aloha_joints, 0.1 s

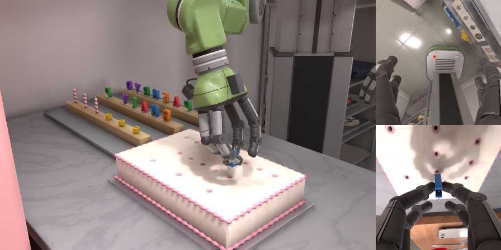R joints 19 43 23 33 163 112 -9, 690 -322 122, 20 28 -94, -71 70 6, 5, tips 18 -10 146, 18 11 147, -18 19 147, -18 -19 147. L joints -20 -47 90 69 121 147 -129, 378 87 130, 0 0 -100, 0 -100 0, 126, tips 18 74 147, 18 -74 147, -18 -74 147, -18 74 147. Torso joints 776. Base. Camera 1308 -376 414, -93 -5 -36, -4 100 -1
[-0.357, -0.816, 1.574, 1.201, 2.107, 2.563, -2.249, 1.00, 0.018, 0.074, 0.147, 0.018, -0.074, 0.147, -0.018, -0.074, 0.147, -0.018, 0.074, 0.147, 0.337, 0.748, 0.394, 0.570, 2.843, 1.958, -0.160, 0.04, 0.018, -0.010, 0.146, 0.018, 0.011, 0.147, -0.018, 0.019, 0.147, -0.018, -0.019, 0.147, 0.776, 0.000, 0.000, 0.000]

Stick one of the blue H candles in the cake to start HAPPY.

[-0.357, -0.815, 1.574, 1.200, 2.107, 2.563, -2.249, 1.00, 0.018, 0.074, 0.147, 0.018, -0.074, 0.147, -0.018, -0.074, 0.147, -0.018, 0.074, 0.147, 0.337, 0.747, 0.383, 0.570, 2.852, 1.940, -0.154, 0.00, 0.018, -0.001, 0.143, 0.018, -0.002, 0.141, -0.018, 0.019, 0.147, -0.018, -0.019, 0.147, 0.776, 0.000, 0.000, 0.001]
